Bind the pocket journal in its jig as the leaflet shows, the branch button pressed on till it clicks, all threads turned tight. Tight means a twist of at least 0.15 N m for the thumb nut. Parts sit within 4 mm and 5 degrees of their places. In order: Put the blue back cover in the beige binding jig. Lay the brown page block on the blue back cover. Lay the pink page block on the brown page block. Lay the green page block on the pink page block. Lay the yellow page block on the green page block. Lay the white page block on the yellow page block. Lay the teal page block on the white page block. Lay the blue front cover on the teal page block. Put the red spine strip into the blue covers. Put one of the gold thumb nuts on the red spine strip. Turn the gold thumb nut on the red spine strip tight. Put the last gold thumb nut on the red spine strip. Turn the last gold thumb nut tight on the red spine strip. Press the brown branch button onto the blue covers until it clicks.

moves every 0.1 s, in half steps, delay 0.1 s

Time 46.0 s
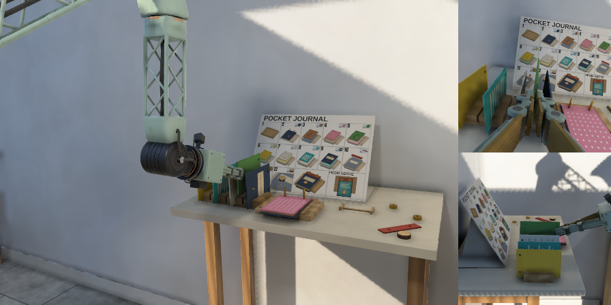C510 R499566547550534579585500447003e457422480

R505404493494498489500
R513428487486498476500
R525474477477498457500
R532512470468500444500
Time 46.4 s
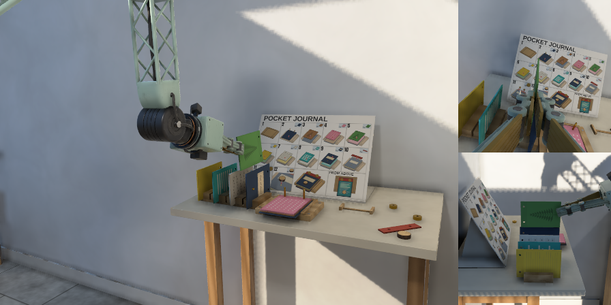C510 R501548545553534578585486449003e447402471

R537536463464500435500
R539544462460500430500
R539546459459500425500
R541548458458502424500
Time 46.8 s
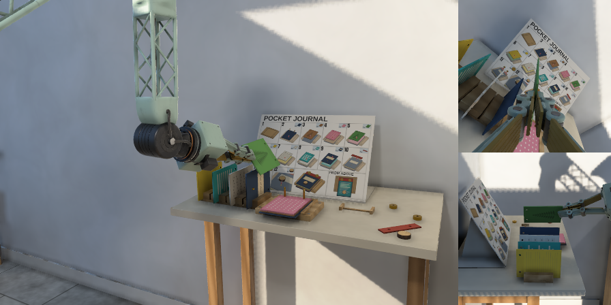C510 R508554537565528571568436463003e451410476

R542550457458502424500
R542552457456500422500
R541556458463500430500
R536564461471500444500
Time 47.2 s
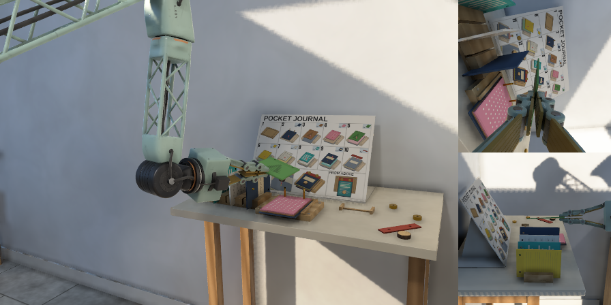C510 R517564528575512565524403491003e462433483

R530568466483500462500
R521568475492500481500
R512556486
R505534493
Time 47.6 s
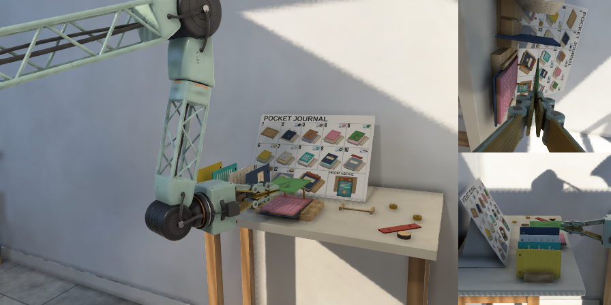C510 R522577523576502565501400502003e474458484

R500514497
hold
hold
hold
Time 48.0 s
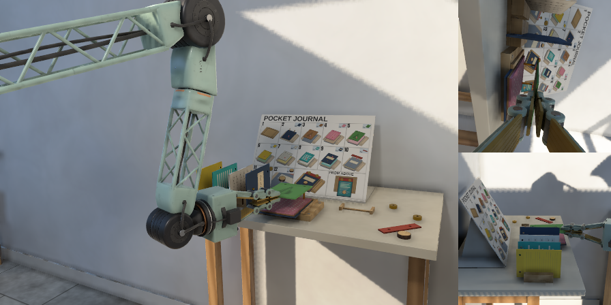C510 R523580522576502564501400502003e476463484

R497506500502500499500
R496512498
R497516500
R500514500502500499500
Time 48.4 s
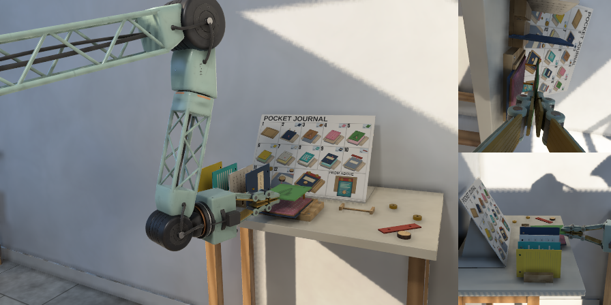C510 R522582522576502564501400502003e476464484

hold
hold
R500500500
hold
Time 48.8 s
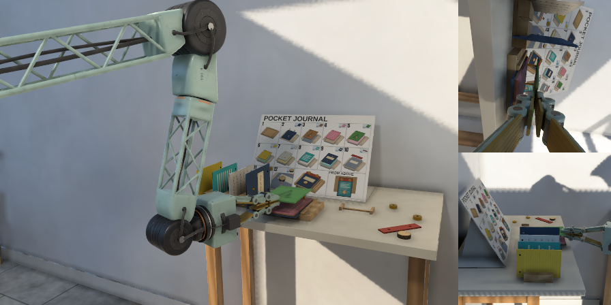C510 R522583522576501564500400501003e477467484

hold
R500500500496500501500
R501500502492500503500
R502502503489500506500
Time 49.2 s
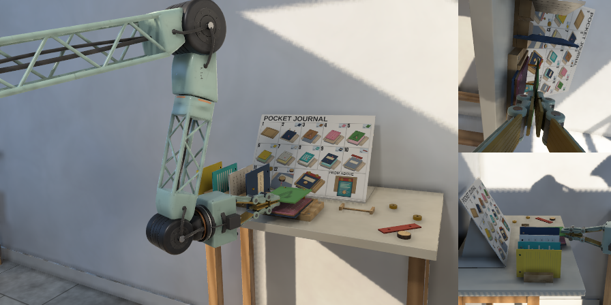C510 R522583522576502564501400503003e477467484

R502504506486500508500
R501504504486500508500
R501502504489500509510
R501504502492500506507
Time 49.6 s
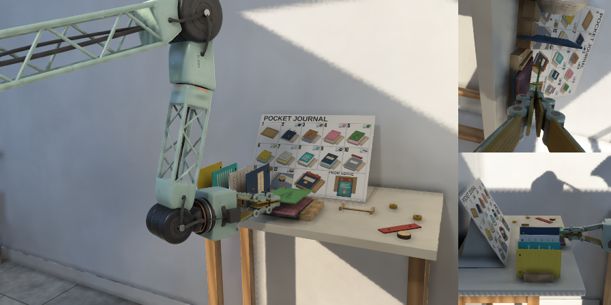C510 R523584523576510564505401510003e475460484

hold
hold
R501498502
hold
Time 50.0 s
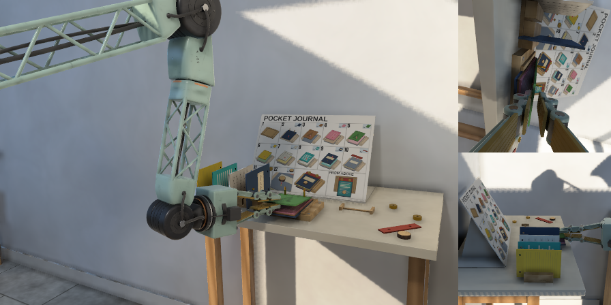C510 R523584523576513564507401512013e474458484

hold
hold
hold
hold
R498500497
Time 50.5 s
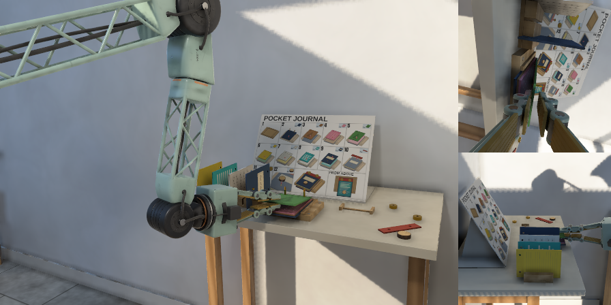C510 R523584523576513564507401512013e474457483

R497500492
R492500486
R485500481
R468498479506500508500
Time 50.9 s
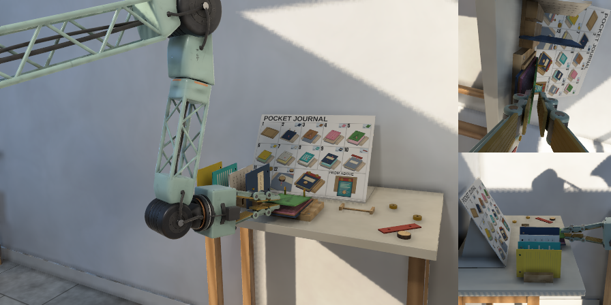C510 R522584521576513564507401512013e474457483

R453496486512502519500
R433494512523504533500
R417494543533506545500
R404494566540508557500
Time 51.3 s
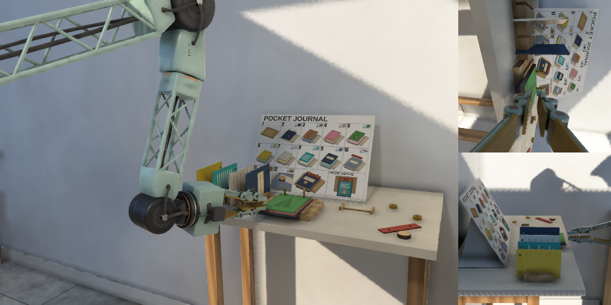C510 R510583521574519565524403500013e471454486

R394492576544508565500
R392492580545508566500
R392492580545506566500
R397490576544506565500
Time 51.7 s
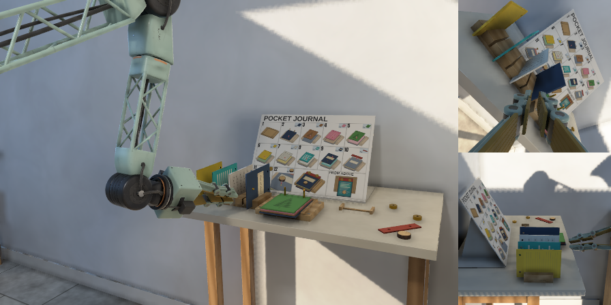C510 R489582536567529568563429469013e451443499

R402492573542506563500
R402492573541504562500
R403492571540502560500
R424492555533502548500
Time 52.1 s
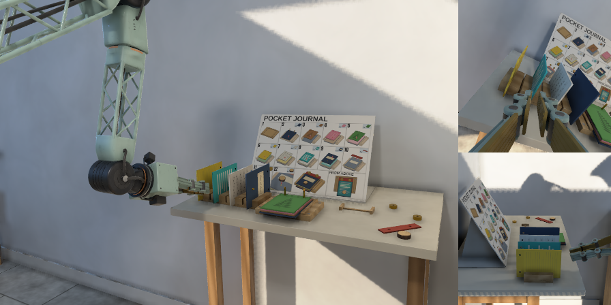C510 R465580553555534576583482448013e429435508

R450496537522500531500
R478498517511498517500
R492498506
hold
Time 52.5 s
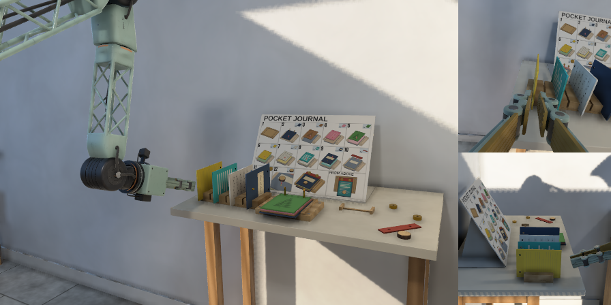C510 R458579558551534579584500446013e425434510

hold
R510500513
R518500526
R527502540
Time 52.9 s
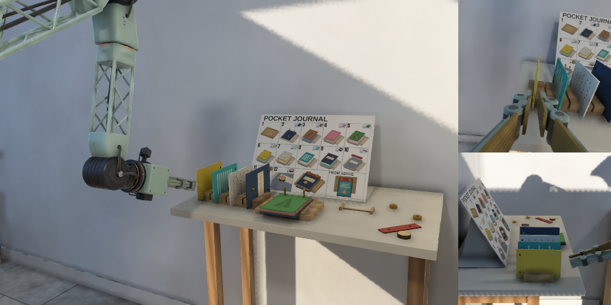C510 R459579560550534580585500447013e425434510

R528500545
R523500535
R513498520
R505498506
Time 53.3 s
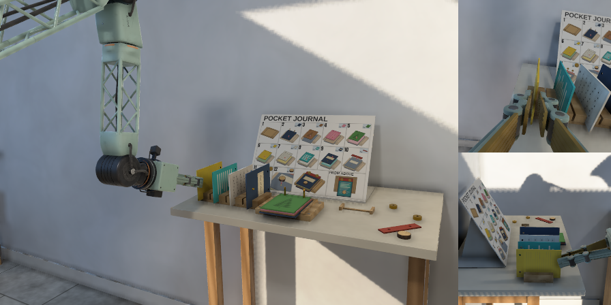C510 R464579568550534580585500447013e426433509

hold
hold
R500502500500500500487
hold
hold
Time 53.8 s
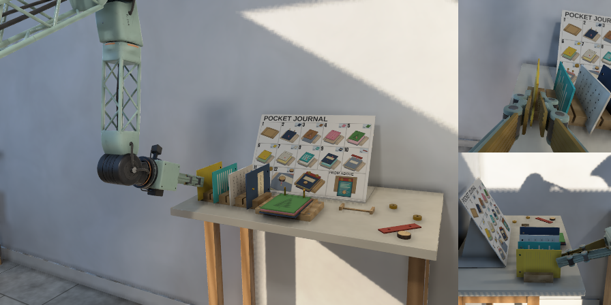C510 R465579568550534580585500447013e426432508

hold
hold
hold
R500498500
R500488500
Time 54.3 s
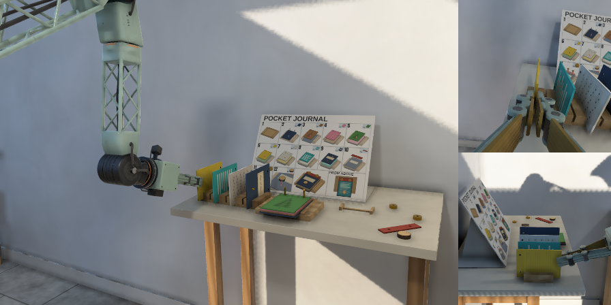C510 R465579568550534580585500447003e426432508

R500474500
R500444500
R500416500
R500394497499500498500
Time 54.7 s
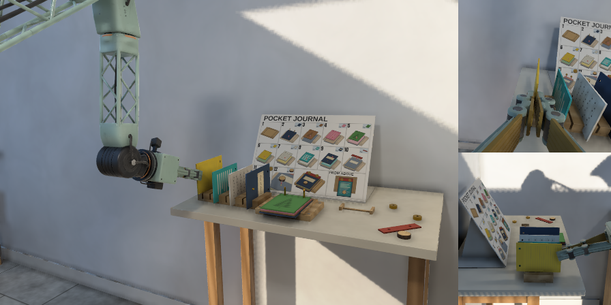C510 R465568568550534580585500447003e424422503

R508392494496500495500
R527414479487500480500
R549440462479498463500
R572476446469498445500
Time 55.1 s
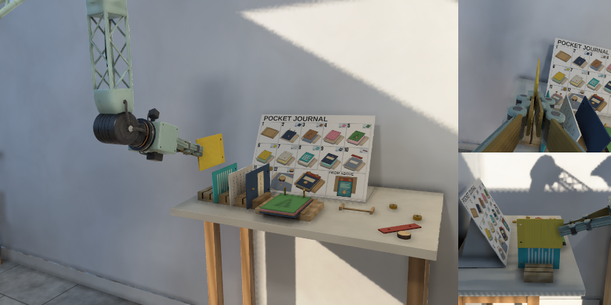C510 R468551565553535578585488448003e420405494

R586500435464498435500
R593514427460500430500
R596516424460500427500
R594516423459500425500
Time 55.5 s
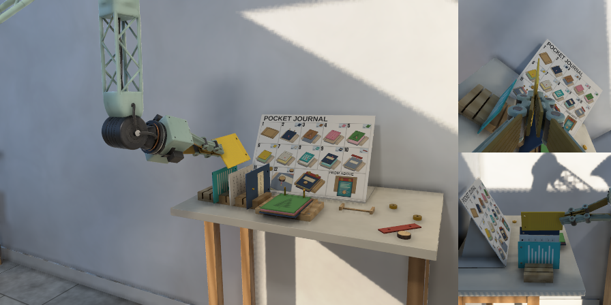C510 R486551551564529571570440461003e429407490

R599518422458500424500
R596518422459502425500
R593522427461500429500
R580538434470500440500
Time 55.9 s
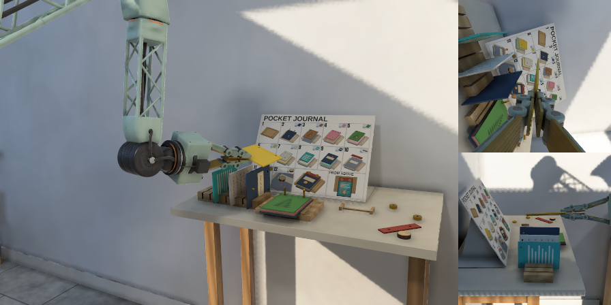C510 R506554535574514565528405488003e447422489

R569558443480500455500
R553578458489500473500
R539590469
R524588479
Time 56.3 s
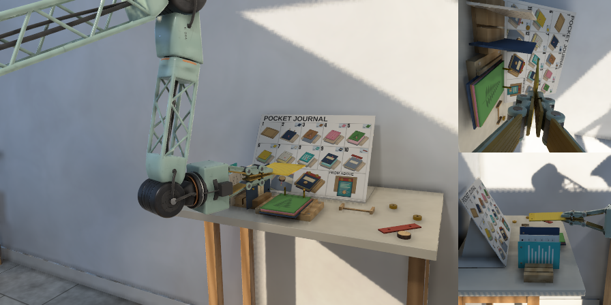C510 R520569524576502565501400502003e471451484

R516574485
R508548491
R502526496
R499510498
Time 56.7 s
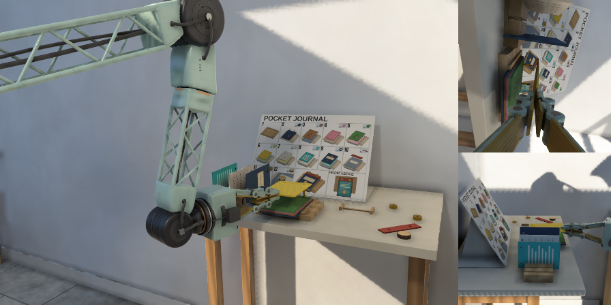C510 R522580522576502565501400502003e476462484

hold
hold
hold
R500506500502500499500
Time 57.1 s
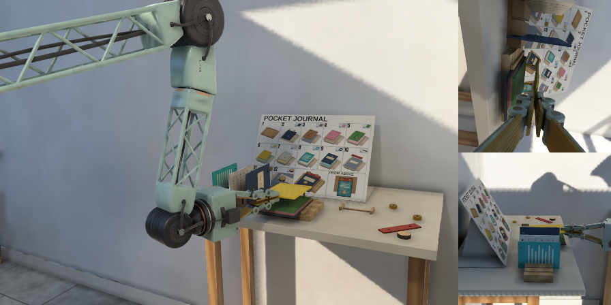C510 R522580522576503565501400502003e476463484

R502512499503500498500
R502516499
R500514500
R498508501
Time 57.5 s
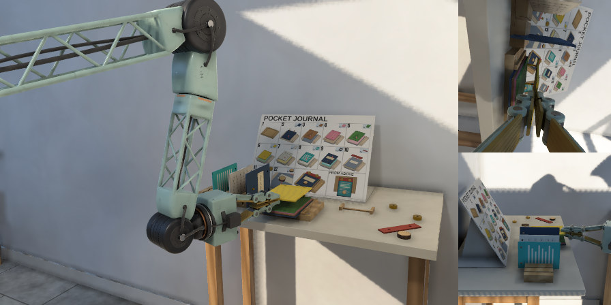C510 R523583522576501565500400501003e477466484

hold
hold
R501500502496500501500
R501500502492500503500
